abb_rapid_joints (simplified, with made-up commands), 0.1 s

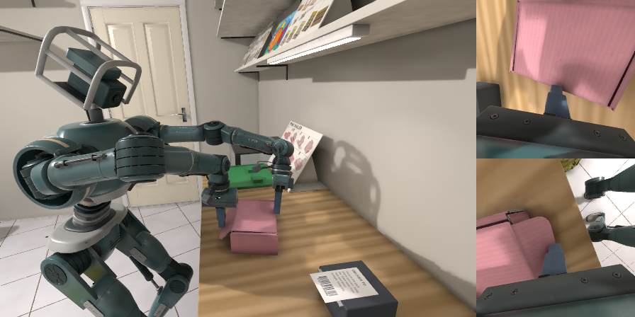R joints 104 17 -114 99 -78 68 -14, 422 -30 55, -1 1 -100, -100 -1 1, 0. L joints 92 3 -106 35 -54 78 29, 604 15 84, -10 -36 -93, -5 93 -36, 0. Torso joints 325. Base. Camera 591 -708 500, -14 94 -30, 99 14 -5
T_ROB_R: MoveAbsJ [104.3,17.0,-114.1,99.3,-78.0,68.2,-13.7], v10, fine, tool0;
T_ROB_R: g_MoveTo 0.0;
T_ROB_L: MoveAbsJ [92.3,3.1,-105.8,35.1,-54.0,78.0,28.7], v10, fine, tool0;
T_ROB_L: g_MoveTo 0.0;
Set_torso [325.4];
Set_base [0.0,0.0,0.0];

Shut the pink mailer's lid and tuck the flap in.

T_ROB_R: MoveAbsJ [101.8,16.7,-115.2,98.4,-78.7,67.0,-14.2], v150, fine, tool0;
T_ROB_L: MoveAbsJ [91.6,2.4,-106.0,33.9,-54.1,77.8,28.1], v50, fine, tool0;
Set_torso [324.4];
